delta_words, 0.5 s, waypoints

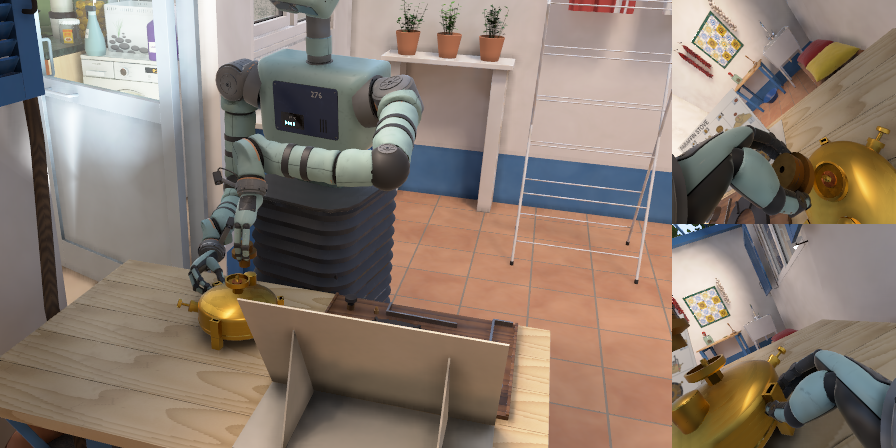R -251 751 1368, 57 36 -74, -79 0 -61, 14, tips 13 25 105, 17 51 105, 4 52 105. L -173 618 1289, 0 100 0, -2 0 100, 45, tips 13 -9 104, 20 -67 105, 5 -66 105. Base. Camera 805, 1 39 92, 100 -3 0

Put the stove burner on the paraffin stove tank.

R right 0 close 14t503523491i499486495m500493497 L left 18 down 11 away 2 tipaway 0 close 15t501482498i500509499m500509498 B500500500
